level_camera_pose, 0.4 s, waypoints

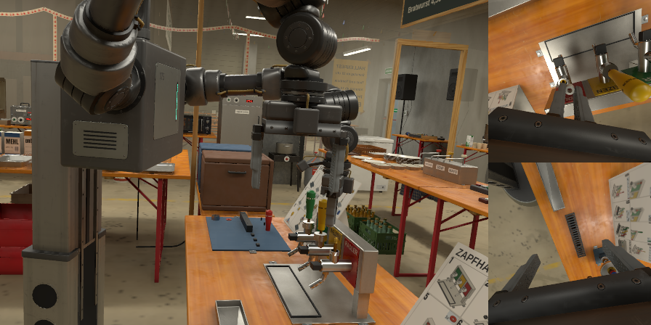R 86 118 622, 0 100 0, 100 0 8, 110. L 238 283 1016, -1 100 0, 36 0 93, 15. Base. Camera 1287, 1 15 99, 100 -7 0
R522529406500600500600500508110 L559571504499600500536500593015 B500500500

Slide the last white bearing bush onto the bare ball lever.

R521529406 L563574499500600500535500594009
